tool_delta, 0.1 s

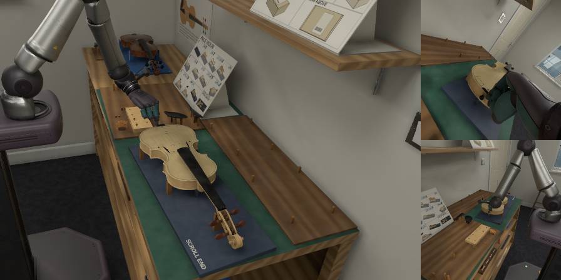R -154 666 1206, 30 94 -16, 69 -33 -64, 0, tips 21 45 81, 17 48 125, 6 44 74, -10 40 66, -23 39 60. Base. Camera 775, 4 52 86, 100 -8 0

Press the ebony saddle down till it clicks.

R500501501t501500500i500500500m500500500r500500500l501499501 B500500500
